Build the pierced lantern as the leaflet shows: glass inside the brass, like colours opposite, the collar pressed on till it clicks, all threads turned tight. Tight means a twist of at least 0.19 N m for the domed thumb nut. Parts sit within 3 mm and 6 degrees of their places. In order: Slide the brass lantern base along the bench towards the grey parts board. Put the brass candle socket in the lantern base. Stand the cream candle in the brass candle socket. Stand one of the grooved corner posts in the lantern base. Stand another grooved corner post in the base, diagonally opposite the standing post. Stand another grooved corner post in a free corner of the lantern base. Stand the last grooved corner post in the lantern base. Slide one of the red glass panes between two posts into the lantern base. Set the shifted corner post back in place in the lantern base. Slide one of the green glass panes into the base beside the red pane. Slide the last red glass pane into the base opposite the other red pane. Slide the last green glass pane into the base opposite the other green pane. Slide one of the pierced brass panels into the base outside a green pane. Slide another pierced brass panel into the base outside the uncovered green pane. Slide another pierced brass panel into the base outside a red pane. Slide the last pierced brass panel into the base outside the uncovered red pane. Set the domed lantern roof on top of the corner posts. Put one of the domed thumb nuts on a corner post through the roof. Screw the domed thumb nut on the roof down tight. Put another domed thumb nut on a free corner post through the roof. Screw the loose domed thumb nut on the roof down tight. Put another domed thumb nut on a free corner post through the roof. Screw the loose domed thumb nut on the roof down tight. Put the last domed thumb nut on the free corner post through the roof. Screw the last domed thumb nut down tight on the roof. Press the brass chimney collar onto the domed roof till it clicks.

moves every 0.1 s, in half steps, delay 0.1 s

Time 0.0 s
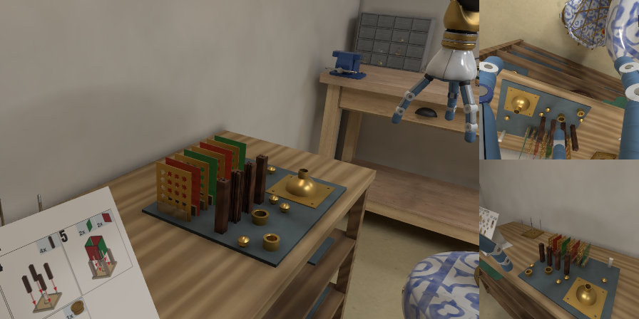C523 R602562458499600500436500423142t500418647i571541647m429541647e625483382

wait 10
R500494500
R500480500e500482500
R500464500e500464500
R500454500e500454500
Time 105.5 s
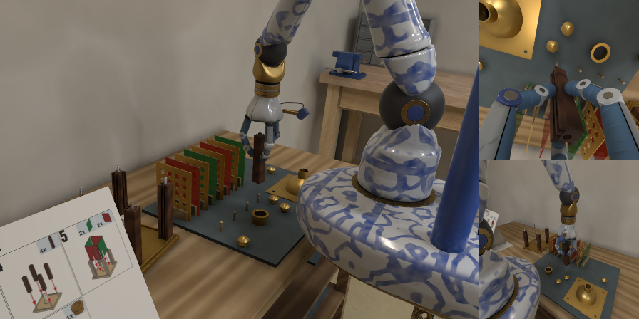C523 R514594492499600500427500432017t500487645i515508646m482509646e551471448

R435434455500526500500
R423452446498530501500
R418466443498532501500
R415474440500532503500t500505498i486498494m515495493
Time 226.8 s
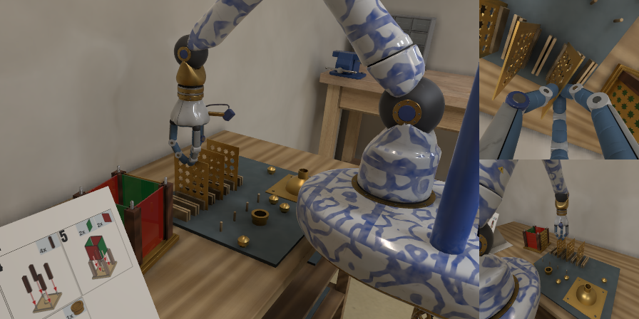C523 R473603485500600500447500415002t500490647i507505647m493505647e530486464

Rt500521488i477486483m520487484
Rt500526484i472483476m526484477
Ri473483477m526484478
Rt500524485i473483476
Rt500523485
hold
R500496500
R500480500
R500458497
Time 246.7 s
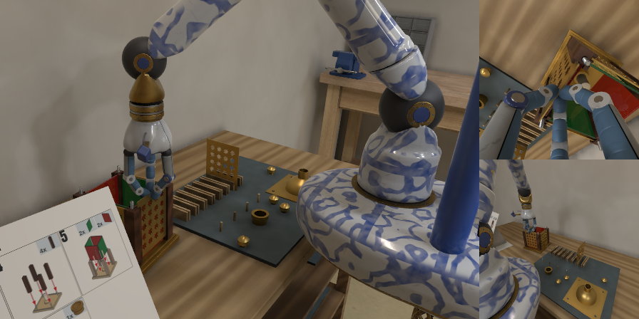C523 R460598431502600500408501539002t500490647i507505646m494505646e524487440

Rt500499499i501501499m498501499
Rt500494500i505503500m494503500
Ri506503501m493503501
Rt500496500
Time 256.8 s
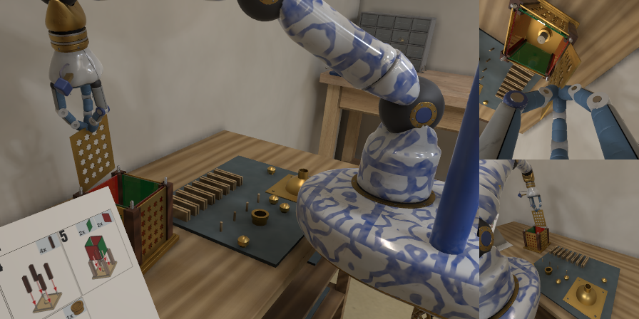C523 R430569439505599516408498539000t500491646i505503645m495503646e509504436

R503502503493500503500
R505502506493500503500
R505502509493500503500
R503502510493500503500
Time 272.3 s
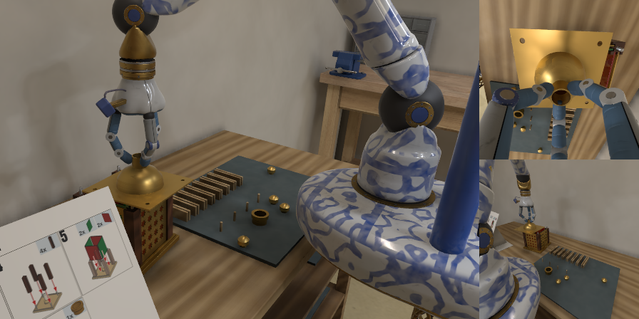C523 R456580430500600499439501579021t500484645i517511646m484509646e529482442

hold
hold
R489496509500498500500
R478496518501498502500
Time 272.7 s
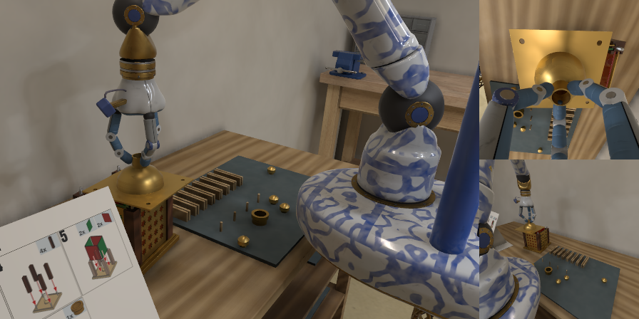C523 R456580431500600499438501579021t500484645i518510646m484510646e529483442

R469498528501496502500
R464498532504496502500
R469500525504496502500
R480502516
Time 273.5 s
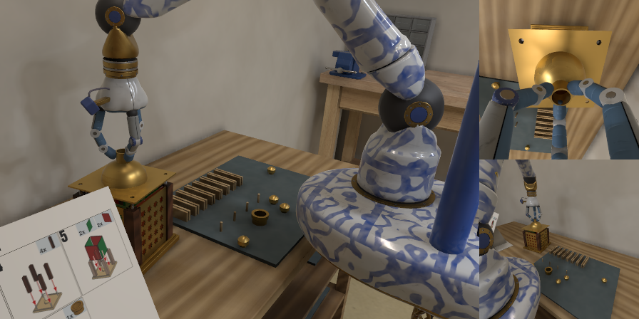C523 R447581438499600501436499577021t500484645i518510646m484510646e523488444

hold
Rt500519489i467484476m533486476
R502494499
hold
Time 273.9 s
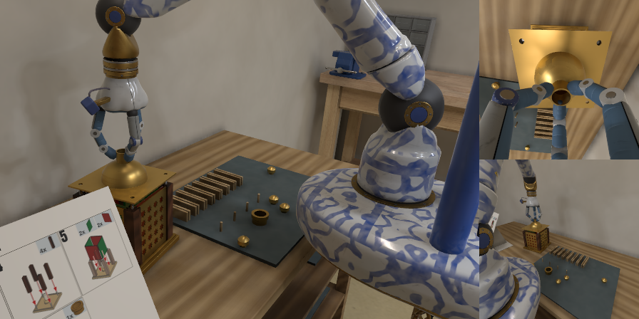C523 R447581438499600501436498577021t500484645i518510646m484510646e523488444

hold
hold
hold
R502498499
R502502499498502501500
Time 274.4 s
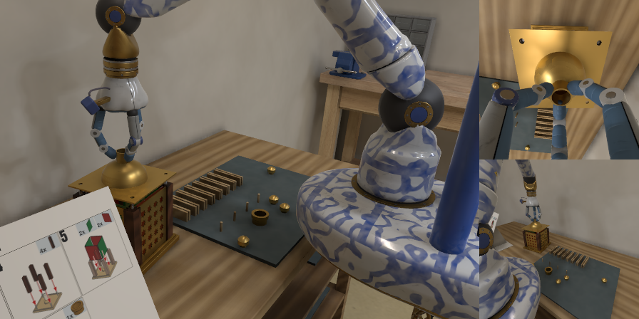C523 R447581438499600501436498577021t500484645i518510646m484510646e523488444

R502504499
R500504500
R500504500
R500506500
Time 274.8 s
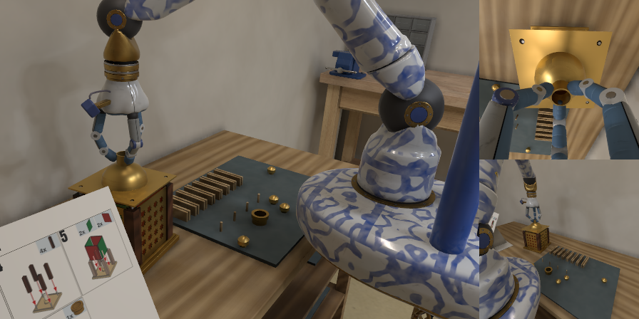C523 R447583437499600500437499577021t500484645i518510646m484510646e523488444

R501506502
R503506500
R503506500
R502506499t500518490i467485476m534486475
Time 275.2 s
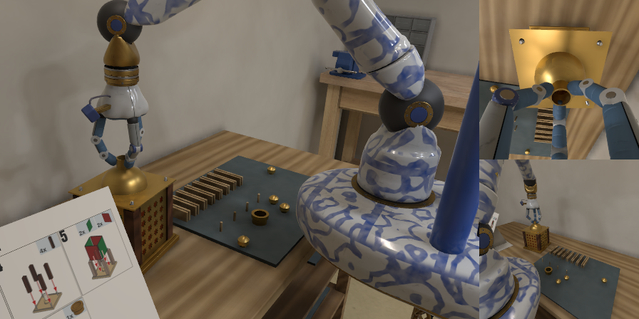C523 R447585437499600500437499577021t500484645i518510646m484510646e522489444

R500506500
R500504500
R500494500m533487476
hold
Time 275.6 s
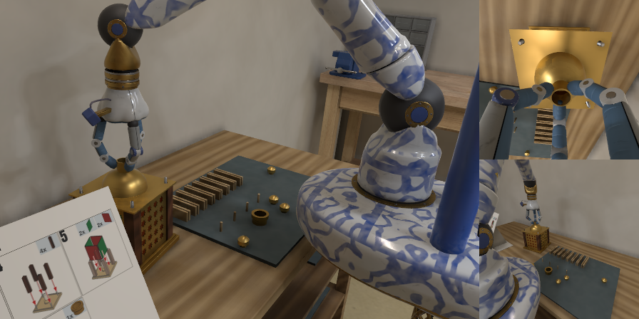C523 R447586437498600500437499577021t500484645i518510646m484510646e522489444

hold
R503496500
hold
hold
R500500500t500509496i481492490m519492490
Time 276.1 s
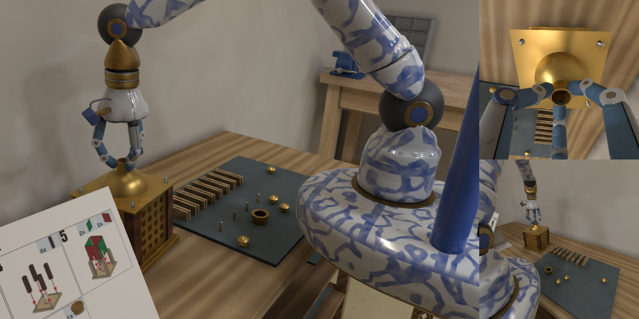C523 R447586437498600500437499577021t500483645i518511646m484510646e522489444

Rt500501500i499500500m501500500
Rt500499500i501500500m499500500
Rt500499500i501500500m499501500
Rt500498499i501500499m499501499
Rt500498499i501501499m499501499
Rt500492500i506504500m493504500
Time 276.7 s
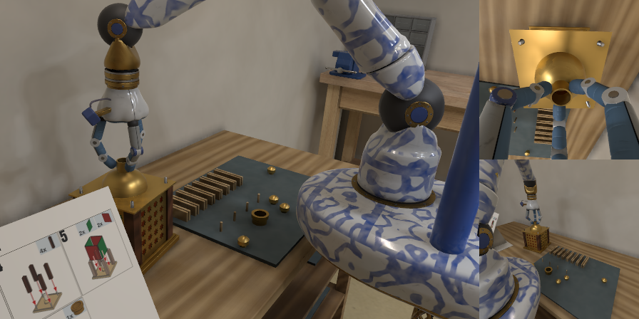C523 R447586437498600500437499577027t500480645i520512646m481511646e522489444

Rt500492501
Ri503502501
Rt500497501
R500492500
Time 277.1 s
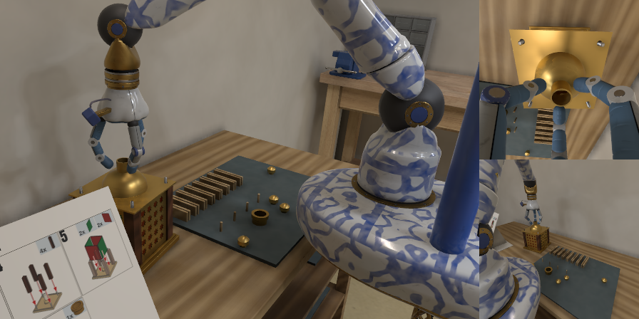C523 R447586437498600500437499577041t500473646i525515647m475515646e522489444

R500480500
R500470500t500499500
R501464502
R500468500
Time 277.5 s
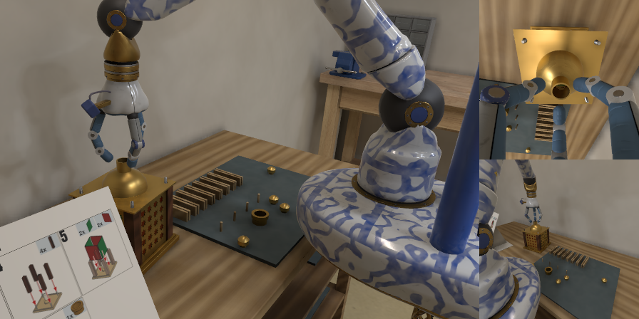C523 R447581437498600500437499577042t500471646i525515647m475515646e523487444

R500482500
hold
hold
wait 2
R506482501t500504500i496497499m503498500
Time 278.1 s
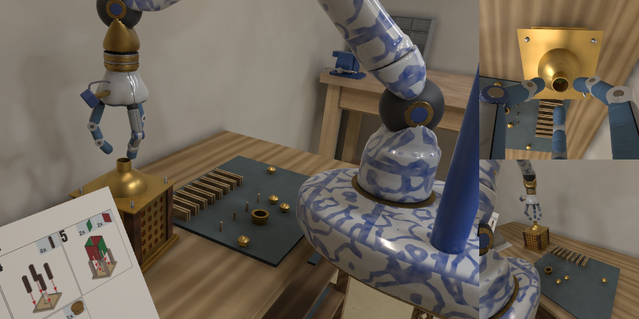C523 R447578437498600500437499577042t500471646i525515647m475515646e524487444

R514470502
R541484506500502500500t500504500i497498500m503498500
R567512507500506500500t500502499i497498499m503498499
R584534509500508500500t500511496i486492494m513492494
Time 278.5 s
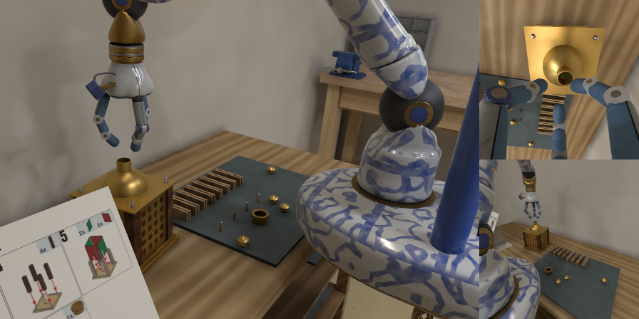C523 R453576438498600500438498578034t500475646i521512646m478513646e531481444

R591548511500508497500t500502499i497498499m502498499
R594552512500506497500t500508497i489494495m510494495
R594552512499506498500t500495503i507504504m494503504
R594552512499508498500
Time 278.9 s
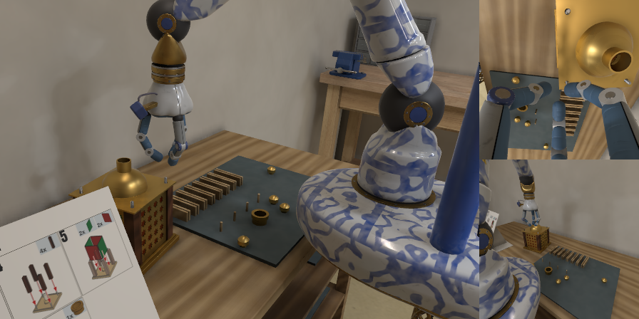C523 R472586441499600501442499581015t500483644i512507643m486508642e541475444

R593554510499508498500
R592554508499508498500i504502501
R590554510499508498500t500499500m499501500
R583562510500506497500
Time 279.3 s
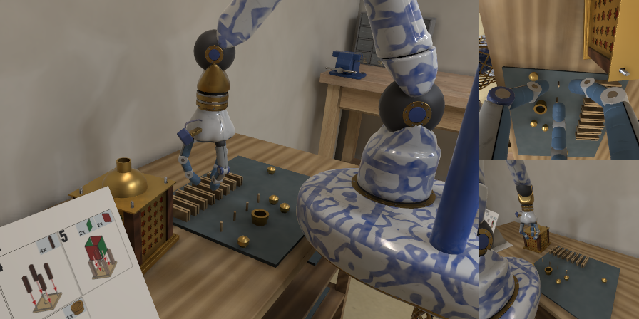C523 R492597443499600500447499585031t500477647i520512647m479512647e546473444

R573572508500504497500
R551578505499504498500
R531574503
R515560503
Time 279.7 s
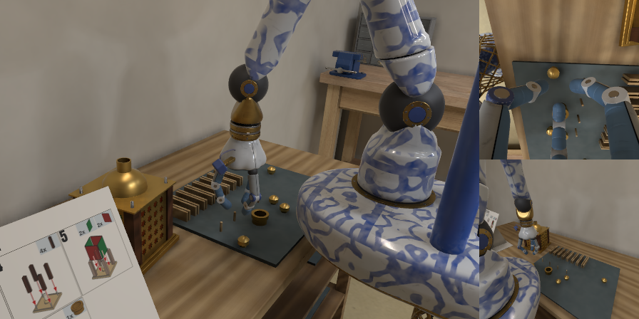C523 R506613445500600499450500587032t500476647i521512647m479512647e538477445

R506540501
R502520499
R500506500
hold
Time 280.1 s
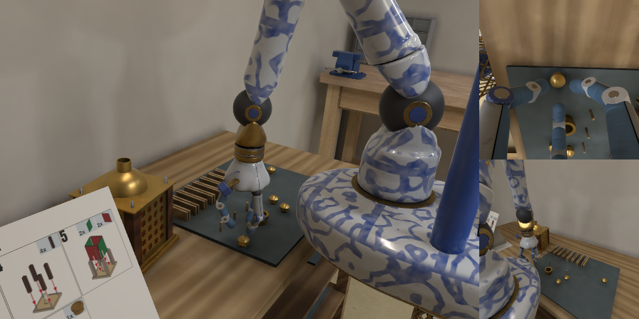C523 R507621445500600500450500587032t500476647i521512647m479512647e532481445

hold
R502512499
R503524497
R503534497502502499500
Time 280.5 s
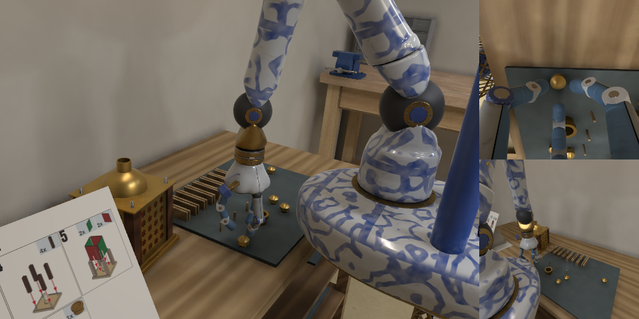C523 R507623445500600500450500587032t500476647i521512647m479512647e530482445

R503538497
R502532499
R500522500
R500512500
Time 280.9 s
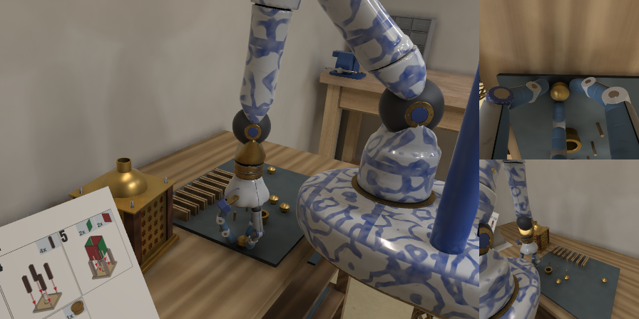C523 R508630444501600500451500587032t500476647i521512647m479512647e523487444

hold
hold
hold
Rt500505500i495497500m505497500
hold
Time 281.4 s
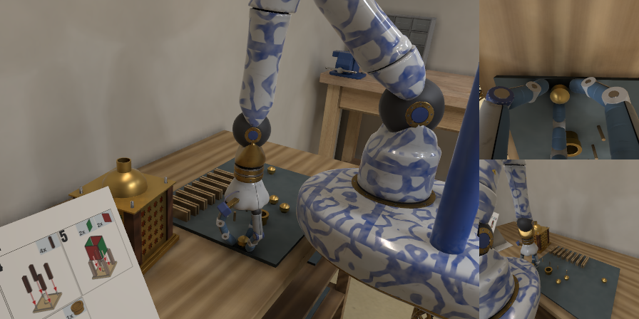C523 R508631444500600500451500587030t500477647i520511647m480512647e523488444

Rt500505500i495497500m505497500
Rt500505500i495497500m505497500
Rt500503500i499500500m501500500
Rt500505497i492496496m507496496
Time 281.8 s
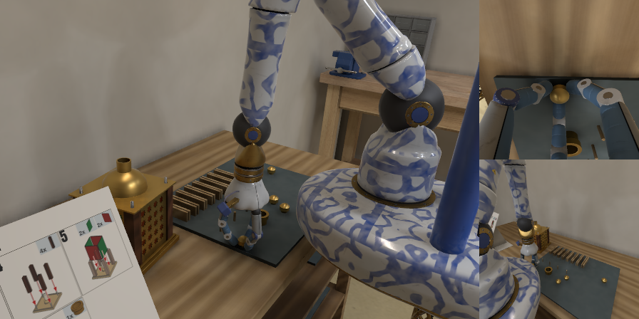C523 R508630444500600500451500587022t500482647i517510648m483509648e523488444

Rt500509495i486492492m513493492
Rt500513493i482490489m518490489
Rm516491491
hold
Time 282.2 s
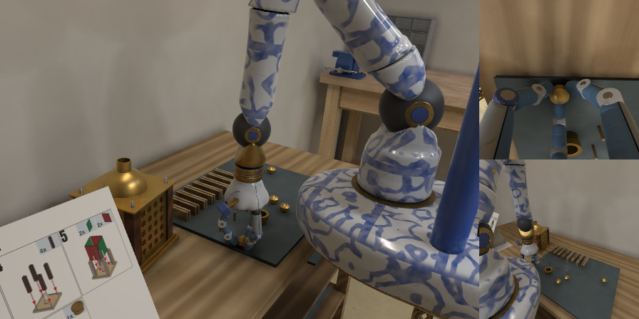C523 R508631444500600500451500587019t500483646i516508646m485509646e523488444

Ri483491491
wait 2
R498480501500498500500
R496460498500492500500
R488448494500474500500
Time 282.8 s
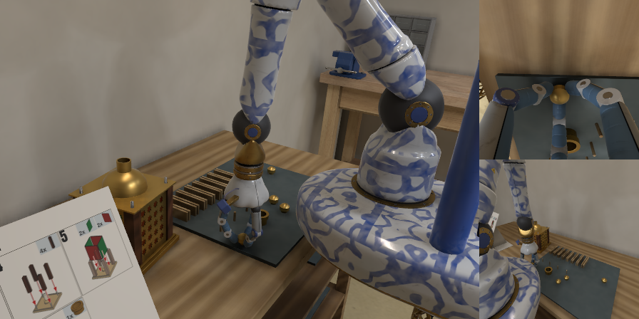C523 R507628444500600500450500586019t500483646i516508646m485509646e524487444

R477446490500454500500
R469452487500438500500
R466462484500430500500
R462468482500428500500
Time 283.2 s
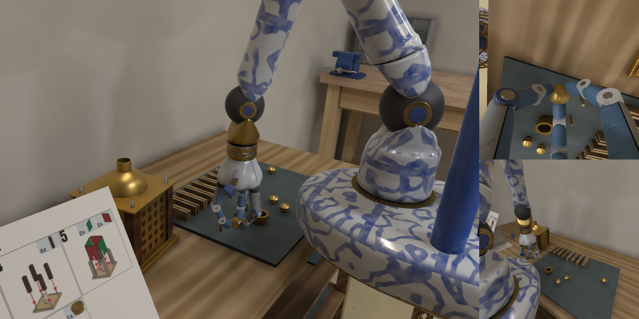C523 R501616441500600501418500557019t500483646i516508646m485509646e534479446

R461470483499428498500
R463470483499426498500
R463470483500428500500i482492491m515490492e504500525
R463468483500428500500
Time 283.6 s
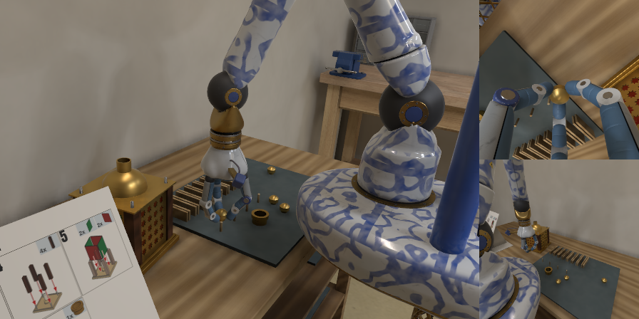C523 R493610437500600501400500506019t500483646i516508647m485509646e536479450

R463468483500428500500
R462470482499426498500
R462470482499426498500
R462468485500428500500
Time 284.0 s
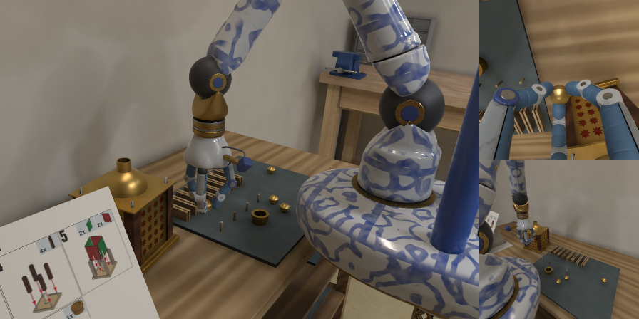C523 R485603434501600500411501454019t500483646i515509647m484509646e535480454

R463468483500428500500
R462470482500426500500
R462470482498426501500
R463468483500428500500
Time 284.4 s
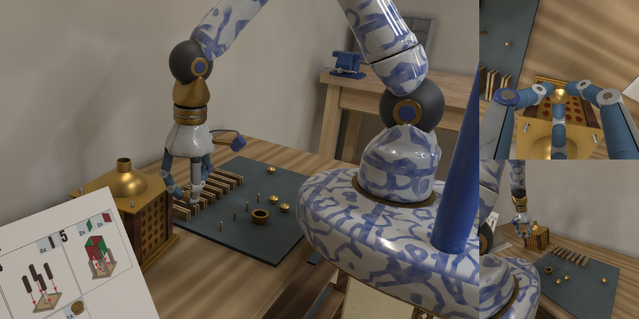C523 R477597430500600500448500414019t500483646i515509647m484509646e534482458

R463468483500428500500
R463470483499428498500
R463470483500426500500
R463468483500426500500
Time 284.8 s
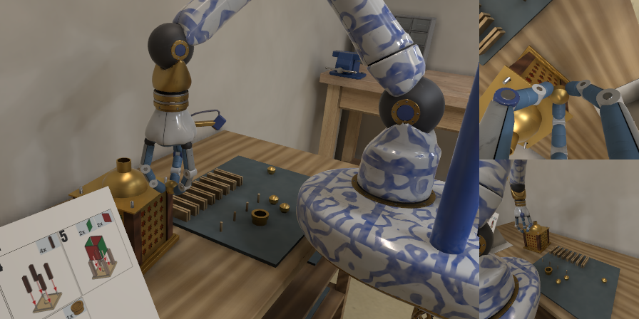C523 R469590426500600500500500400019t500483646i515509647m484509646e530485461

R463468483500426500500
R462470482500426500500e475528517
R462470482500428500500i484490491m517491491
R463470483500428500500
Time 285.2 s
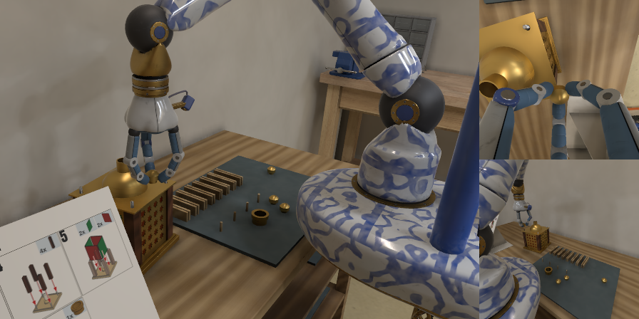C523 R461583422500600500552500414019t500483646i515509647m484509646e525491464

R465474482500428500500
R469498484500438500500
R476526489500452500500
R487538493500472500500
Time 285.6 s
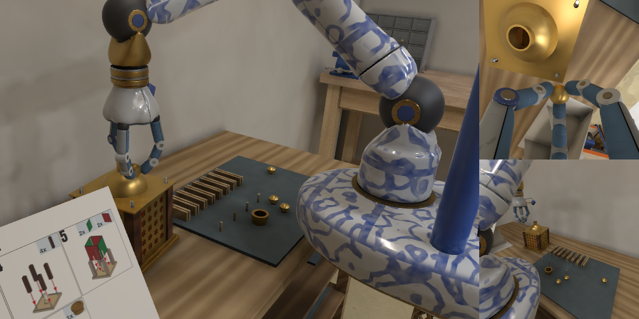C523 R455583419501600500584500446019t500483646i516508647m485509646e519497464

R496536498
R500520500
R503506500i483492490m515490491
hold
